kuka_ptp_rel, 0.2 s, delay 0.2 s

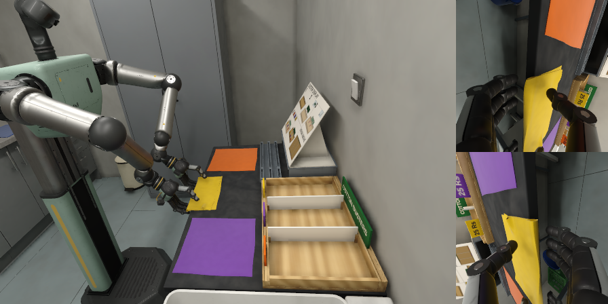R joints 76 14 -136 102 -29 -71 -17, 519 -84 4, 75 0 -66, -66 0 -75, 48, tips 0 -34 145, 23 32 147, 0 32 147, -23 32 147. L joints 78 14 -139 102 -29 -70 -15, 519 91 3, 75 0 -67, 67 0 75, 48, tips 0 34 145, 23 -32 147, 0 -32 147, -23 -32 146. Torso joints 871. Base. Camera 848 -936 682, -15 88 -45, 99 11 -11

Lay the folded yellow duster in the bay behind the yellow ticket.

R: PTP_REL {A1 -0.02, A2 0.20, A3 0.29, A4 0.28, A5 -0.29, A6 -0.19, A7 -0.02}
R: GRIP(38.3)
R: SET_thumb({thumb_x 0.0, thumb_y 4.6, thumb_z 0.0})
R: SET_index({index_x 0.0, index_y -4.1, index_z 0.0})
R: SET_middle({middle_x 0.0, middle_y -4.1, middle_z 0.0})
R: SET_ring({ring_x 0.0, ring_y -4.5, ring_z 0.0})
L: PTP_REL {A1 0.04, A2 0.39, A3 0.48, A4 0.56, A5 -0.52, A6 -0.32, A7 -0.01}
L: GRIP(38.6)
L: SET_thumb({thumb_x 0.0, thumb_y -5.0, thumb_z 0.3})
L: SET_index({index_x 0.0, index_y 4.1, index_z 0.0})
L: SET_middle({middle_x 0.0, middle_y 4.2, middle_z 0.0})
L: SET_ring({ring_x 0.0, ring_y 5.3, ring_z 0.1})
